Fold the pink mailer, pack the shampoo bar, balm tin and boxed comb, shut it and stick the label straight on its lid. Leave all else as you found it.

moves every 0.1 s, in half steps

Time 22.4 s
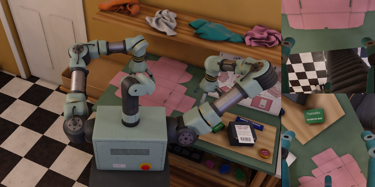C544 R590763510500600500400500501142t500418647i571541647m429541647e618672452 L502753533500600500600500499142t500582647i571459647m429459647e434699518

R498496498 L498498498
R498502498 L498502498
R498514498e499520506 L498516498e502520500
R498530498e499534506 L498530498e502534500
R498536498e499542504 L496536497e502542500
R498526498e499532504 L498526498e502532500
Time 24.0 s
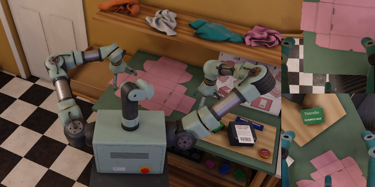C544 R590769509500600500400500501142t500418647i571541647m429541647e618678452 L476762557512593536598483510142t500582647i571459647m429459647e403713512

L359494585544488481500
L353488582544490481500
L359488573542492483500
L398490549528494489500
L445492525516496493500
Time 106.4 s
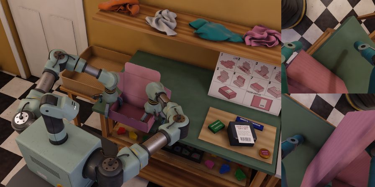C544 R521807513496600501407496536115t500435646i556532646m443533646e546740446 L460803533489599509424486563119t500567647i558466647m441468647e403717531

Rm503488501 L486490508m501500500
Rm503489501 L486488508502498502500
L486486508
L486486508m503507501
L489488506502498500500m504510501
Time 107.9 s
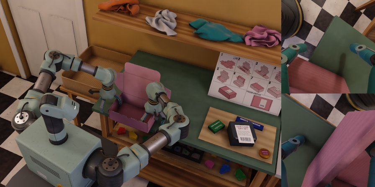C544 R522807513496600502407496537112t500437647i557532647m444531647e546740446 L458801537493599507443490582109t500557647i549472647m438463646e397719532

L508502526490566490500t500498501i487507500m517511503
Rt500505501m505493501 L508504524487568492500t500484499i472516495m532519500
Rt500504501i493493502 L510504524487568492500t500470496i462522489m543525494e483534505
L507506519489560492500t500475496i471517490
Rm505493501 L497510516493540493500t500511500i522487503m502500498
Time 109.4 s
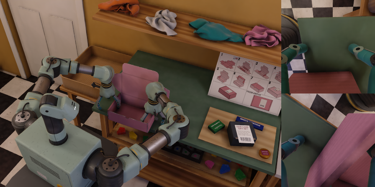C544 R522807513497600502407496536112t500437647i556533646m444531647e546740447 L459806543500600501492499600101t500556646i548472646m445468644e391730534

Rt500500501i491491503 L485534505m513508503
Ri491490503m504496502 L483534507m514509503
L481536507502498511500m516510503
Rt500499500i491490502 Lm516510503
Lm517511503
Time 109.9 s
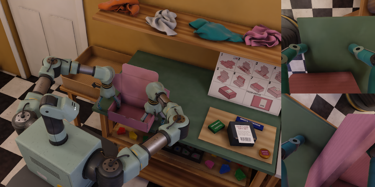C544 R522806513496600502407496536112t500437647i556533647m444531647e546740447 L459806543499600502492498600100t500556646i548472646m446469645e392730534

Rt500498500i491489502 Lm518511503
Rm505496501 Lm519511503
Rt500498500i491489501 Lm520511503
Rm505497500 Lm520512503
Rt500497500 Lm521512502
L478534508t500499500i498502500m512507502
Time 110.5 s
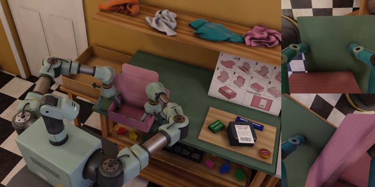C544 R522807513496600502407496537112t500437647i556533646m444532647e546740447 L459806543499600502492498600098t500556646i548472646m448470647e393730534

Ri491488501 L491516503499498506500t500497500i495503500m503502501
Ri491488502 L509492494498498500500m501501500
Rt500497500 L522448488496500497500t500497500i495503500m501500500
Rt500497500 L531398485m501500500
Rm504499501 L517362493494500489500
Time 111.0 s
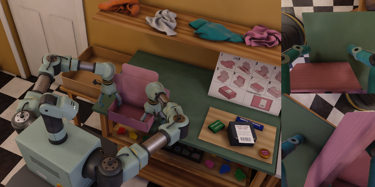C544 R521807514496600502407496537112t500435646i557531646m445530647e546740446 L462796542501600500492500600092t500552646i542476646m448470647e393726533

L490360508488500476500t500501500i497502500m504502500
Ri490491502m503500501 L466382533477500455500t500491499i486508498m516509499
L456406555470500438500t500496500i501500500m505503500
Rt500498501i489491502m503500501 L474430568464500427500i503498500m505503500
Rm503501501 L503448574463500422500m500500501e429568498
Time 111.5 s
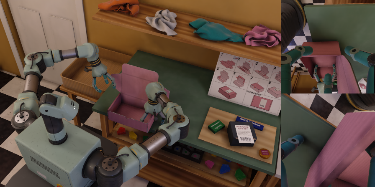C544 R521807513497600502407496537112t500436647i556531646m445530647e546740446 L458774550538591481496522598080t500548646i540477646m456475646e373724533

L518466558472500440500t500501500
Ri489492502 L516482535486498465500m501501500
Rt500498500m502502500
hold
L504500499
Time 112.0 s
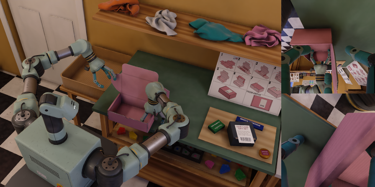C544 R521806513497600502407497537112t500436647i556532646m445531647e546740446 L460770556556579474501531595081t500548646i542476646m458476647e369730533

hold
Ri488491503
Rt500497499m502502500
hold
L504500499
Ri488491502m501502501
hold
Rm501502501
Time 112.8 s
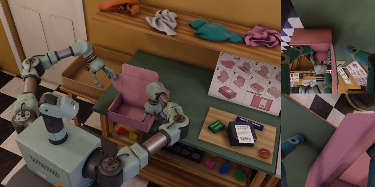C544 R521807513496600502407495537112t500436646i556532647m445532647e547740446 L460771555556579474501531595081t500548646i542476646m458476647e369730533

hold
hold
Rt500498501 L528500479500496500500
Rm500502501 L548500456500492500500
L542500434500492500500
Ri488491501 L517498426
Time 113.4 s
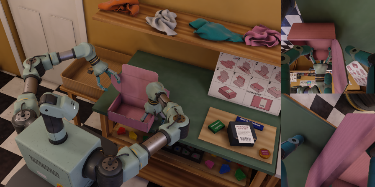C544 R521806513496600502407496537112t500436647i556532647m445532647e546740446 L466771548557579476498530595081t500548646i542476646m458476647e370730533

Rm500503500 L504500419
L509504414e482494497
L533508416e508494501
Rt500498500m499503500 L554508422e532492506
R508538491 L572510438t500495500
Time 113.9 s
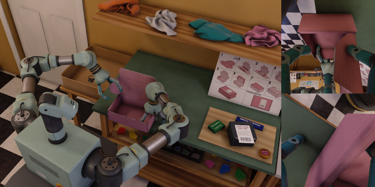C544 R521807513497600502407496537112t500435647i556532646m445532647e547740446 L471772532557579477497530595083t500551646i542476646m458476647e368729532

L579508457
L573506476t500495501
L562506495
Ri488492502m499503500 L552506513
L546506528
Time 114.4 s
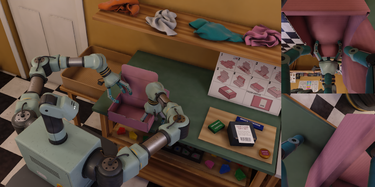C544 R521807513497600502407496537112t500436647i556532646m445532647e546740446 L483773529557579476497531595079t500546647i542476646m458476647e380729534

L538506535500500500500
L530506536t500502500
L524508535
L516506525t500503500
Rt500498499 L485498483t500504500
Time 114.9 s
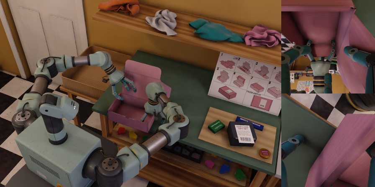C544 R522807513497600502407496537112t500436647i556532646m445533646e546740446 L488774536557579477497531595079t500546647i542476646m458476647e387731534

L451486434e440480497
Ri489492503 L422478403t500504499e408474494
Rt500498500 L415476398t500504499e408472490
Rm499501501 L436482424
Lt500500501
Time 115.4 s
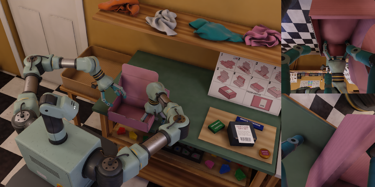C544 R522807513496600502407495537113t500435646i555532647m444533646e547740446 L474771519557579477497530595083t500551646i542476646m458476647e372727533

Rt500498501
Ri489491502 L501500496t500498500
Rt500499501i490491502m499501500
Lt500499500
hold
hold
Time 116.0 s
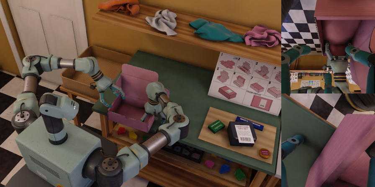C544 R522806513496600501407496537112t500435647i555532647m444533647e546740446 L474771518557579476497531595081t500549647i542476646m458476647e370726532

L502498500
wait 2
R506516491t500508500i491494500m507496500
R506496491500500498500t500512500i490494500m510494500 L499500496500498502500
R504474491500500500500m511493500 L483500473497492506500
R501446492t500509500i490493500m511492501 L467500447494482511500
R497406493t500504500i496498500m505497500 L469500446490466521500
